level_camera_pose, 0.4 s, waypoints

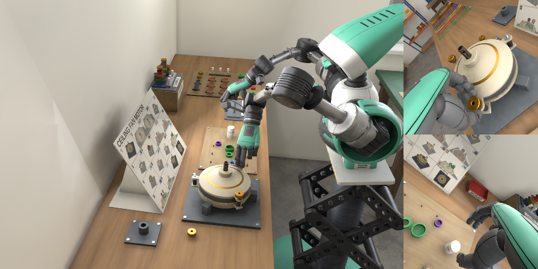R 162 775 1489, 0 100 -1, -100 0 9, 56, tips 15 11 124, 24 82 125, 7 82 126, -10 40 66, -21 39 60. L 169 823 1175, -1 100 -1, 26 1 97, 24, tips 16 -26 125, 23 -66 126, 6 -64 125, -10 -43 56, -22 -41 51. Base. Camera 926, 2 52 85, 100 -3 0
R541694622500600499400500509056t500500500i500500500m500500500r500500500l500500500 L542706544499600499526501597024t500500500i500500500m500500500r500500500l500500500 B500500500

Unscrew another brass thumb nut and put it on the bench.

Rr500500499 L542706543499600499590501543035t499504500i500494500m500492500r500502506l500501504
